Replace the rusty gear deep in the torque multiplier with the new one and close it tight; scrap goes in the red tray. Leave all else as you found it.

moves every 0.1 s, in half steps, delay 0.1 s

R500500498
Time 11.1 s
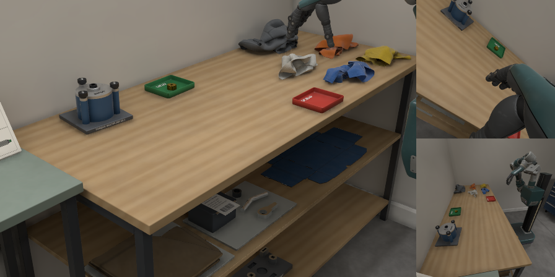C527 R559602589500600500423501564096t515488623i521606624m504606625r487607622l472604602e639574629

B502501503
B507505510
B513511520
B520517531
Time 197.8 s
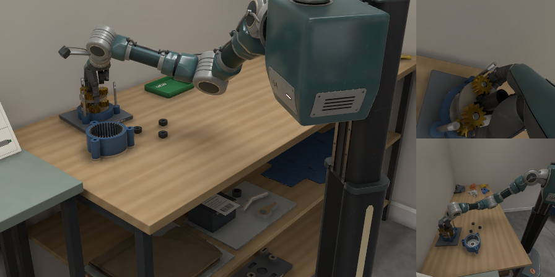C527 R407662641498600499464500593075t515503625i524594626m506593625r490543556l478542551e499632608

R501494496500512500500
R503494494500512500500
R505494495500510500500
R506494497500506500500
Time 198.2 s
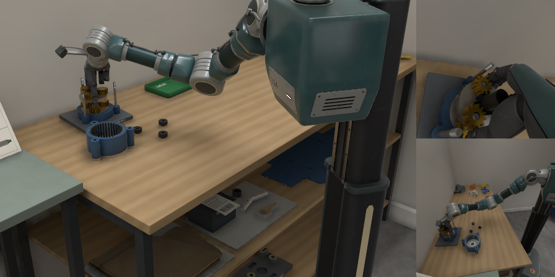C527 R407662641498600499471500596075t515503625i524594626m506593625r490543556l478542551e497632606

hold
R504494499
R504494501500496500500
R502494500500492500500
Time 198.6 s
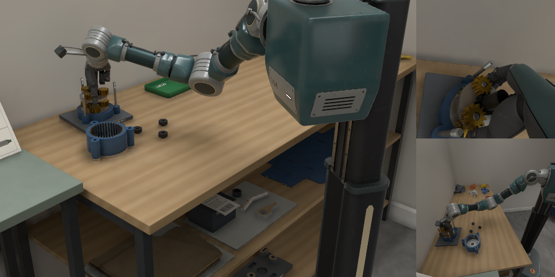C527 R408662641498600499474500597075t515503625i524594626m506593625r490543556l478542551e497632606

R500494500502490500500
R502494498
R505496497500498500500
hold
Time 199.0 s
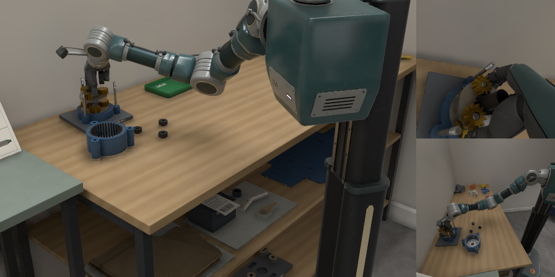C527 R407662641498600500469500595075t515503625i524594626m506593625r490543556l478542551e498632607

R502494498
hold
hold
hold
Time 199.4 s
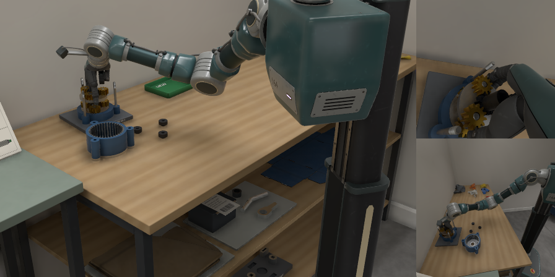C527 R407662641498600499469500595075t515503625i524594626m506593625r490543556l478542551e498632607

R502498498
R502502498
R502492498
hold
R502492498
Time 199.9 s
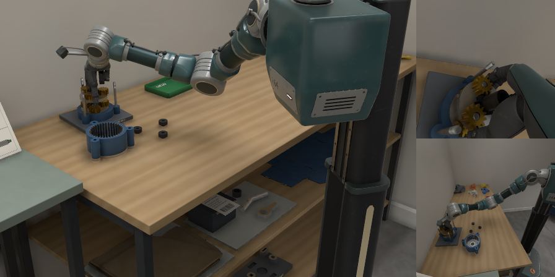C527 R408662641498600499469500595075t515503625i524594626m506593625r490543556l478542551e498632607

hold
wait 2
R502492498500498502500
R503492496500496502500
R503492496500492500500
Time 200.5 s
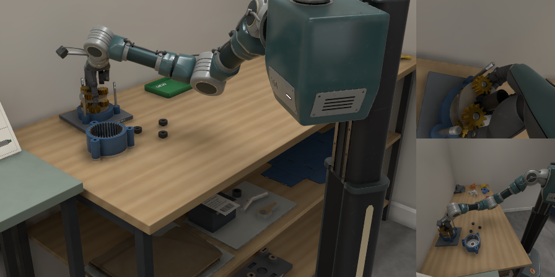C527 R407662641498600499468500595075t515503625i524594626m506593625r490543556l478542551e498632607

R503492496500486500500
R504492499500484500500
R506494501
R506492501500500502500
